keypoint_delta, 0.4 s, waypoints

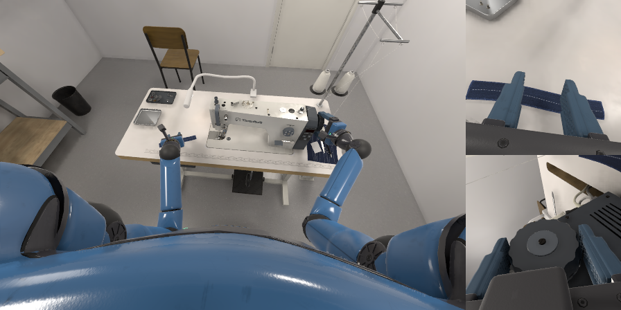R 401 585 515, -22 38 90, -4 91 -40, 81. L -302 683 510, -23 56 80, 96 0 29, 43. Camera 744, 0 86 50, 100 0 0

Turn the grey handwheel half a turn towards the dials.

R498557490497391471506386567 L500500501499501501499501501
